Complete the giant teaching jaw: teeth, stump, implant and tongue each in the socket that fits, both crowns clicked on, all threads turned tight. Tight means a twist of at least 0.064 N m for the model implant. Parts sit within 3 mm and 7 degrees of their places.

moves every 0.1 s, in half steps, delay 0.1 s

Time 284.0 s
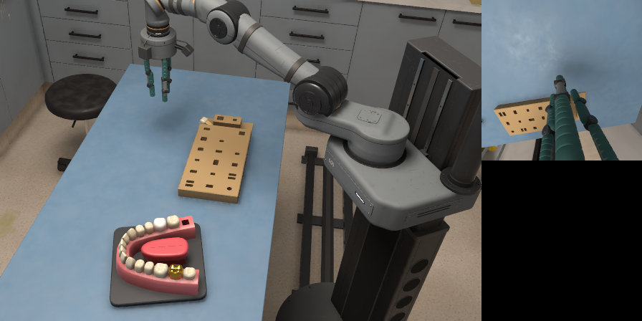C540 R454717585500600499453501588039e503641554

R537500519500542500500
R550514524500552500500
R563530533500558500500
R568544537500562500500
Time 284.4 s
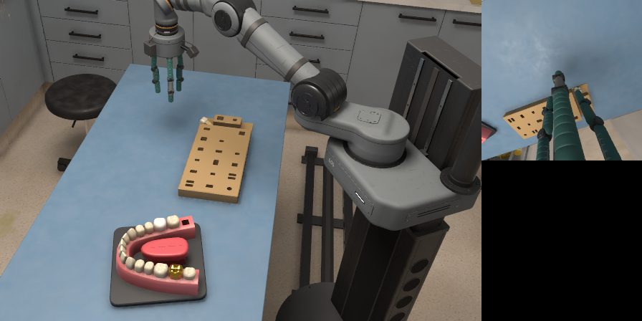C540 R461718589500600499481501598064e507635554

R568558537500562500500
R563568533502558499500
R545570525502546499500
R530566516500536500500
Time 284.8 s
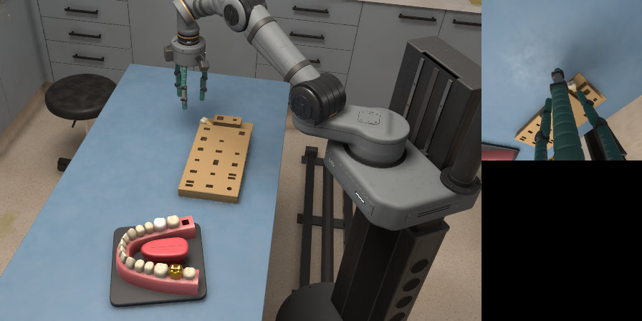C540 R475730597500600499526501597070e513634557

R517558508500524500500
R508544504502516499500
R501524502
hold
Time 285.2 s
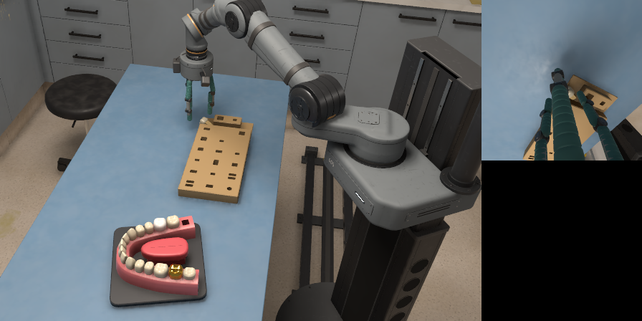C540 R479742599500600499545501589070e513640560

hold
R500500500
R500504500
R500522500
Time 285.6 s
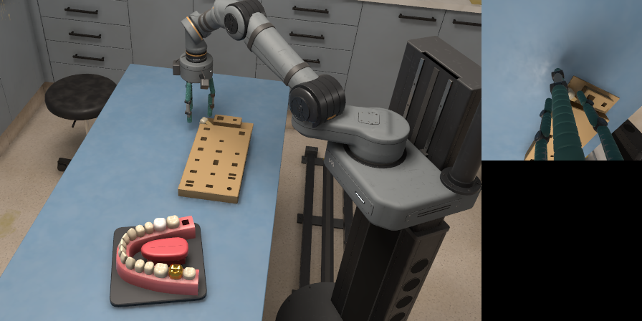C540 R479743599500600500545500589070e513641560

R500538500498500501500
R500534500
R500518500
R502506492
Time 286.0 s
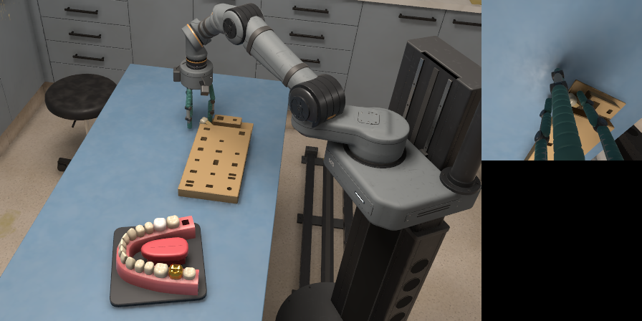C540 R479749599500600499545501589070e513645561

R504502481
R503498476e498494479
R501500476
R497500478
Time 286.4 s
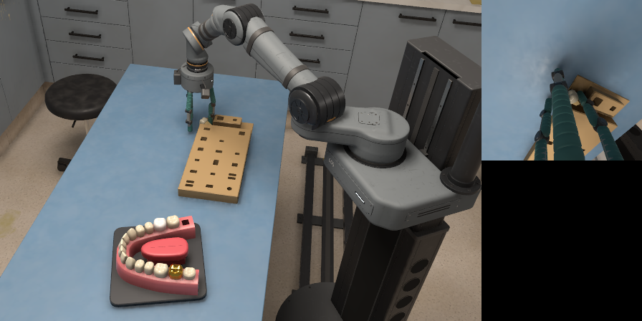C540 R480750595500600499545501589070e513644558

R495498482
R496492491
R498482494
R501462497
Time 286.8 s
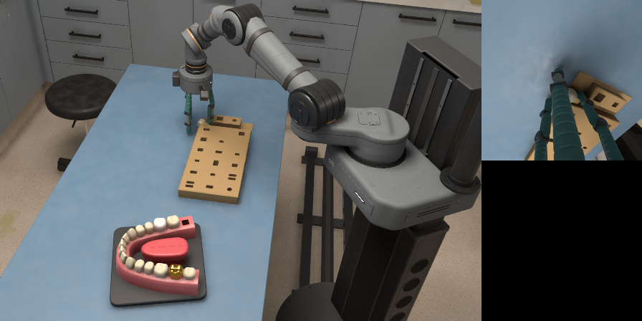C540 R479748593500600499545501589070e512642556

R502450499
R502464499
R500488500
hold
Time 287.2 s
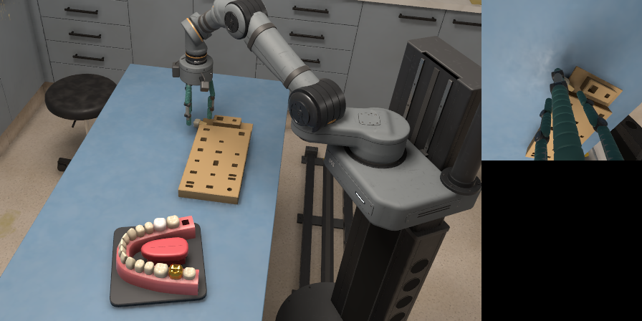C540 R479741592500600499545501589070e513637554

hold
hold
hold
R500468500
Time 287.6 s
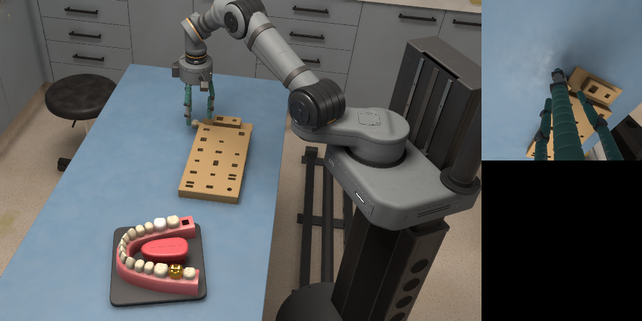C540 R479741592500600499545501589070e513637554

R500438500
R502424499
R502426499
R500426500
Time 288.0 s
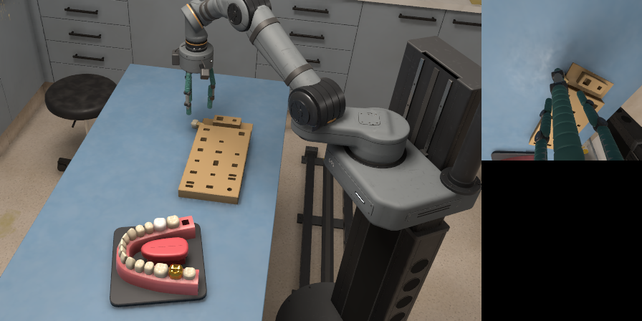C540 R479728592500600499545501589070e515631553

R500432500
R500458500
R500486500
hold
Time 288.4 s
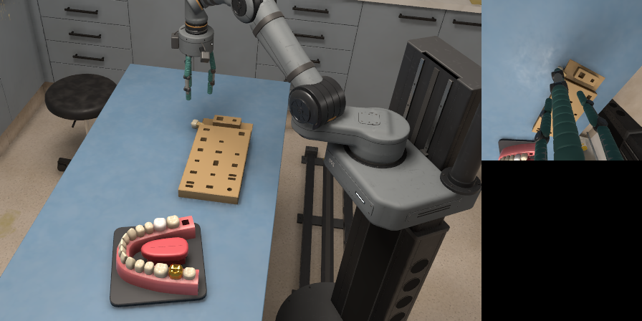C540 R479717592500600499545501589070e517625551

hold
hold
B498497504
B495491510
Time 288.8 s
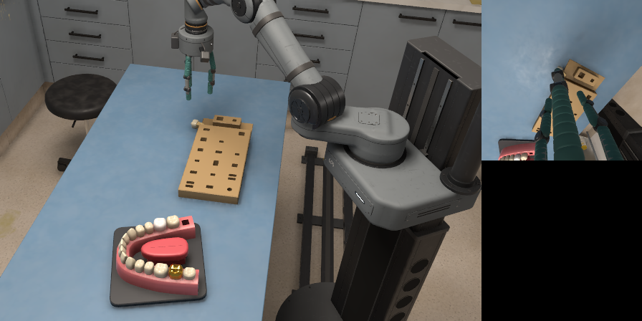C540 R479717593500600499545501589070e517625551

B491483519
B486476526
B481470534
B477464540
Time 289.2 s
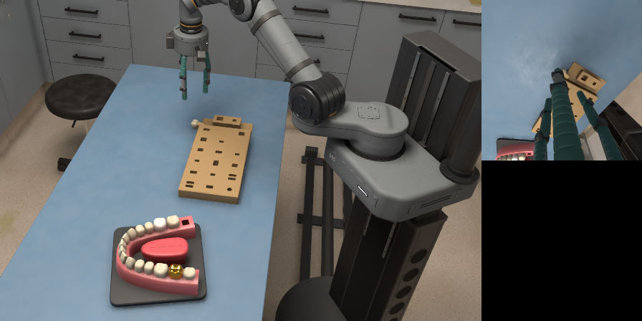C540 R475717593500600499540501592070e516625554

B472459546
B467455552
B463452556
B458450559
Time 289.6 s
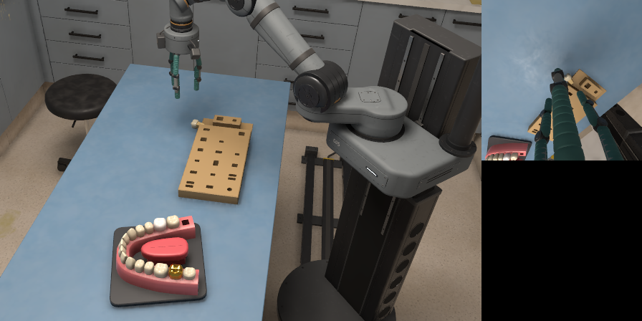C540 R468717595500600499526501596070e514625561

B453450562
B450451564
B447452565
B445455564
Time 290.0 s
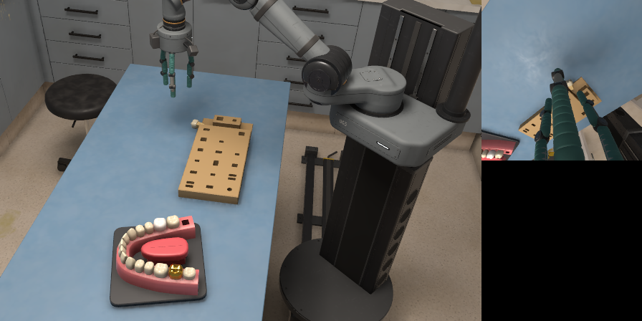C540 R464717596500600499508501600070e514625571

B445459563
B445463562
B446468559
B448472555
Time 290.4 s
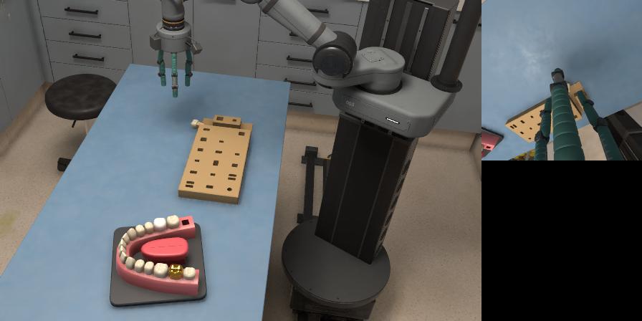C540 R464717596500600499489501599070e518625581

B452477549
B458482543
B464486538
B471490531
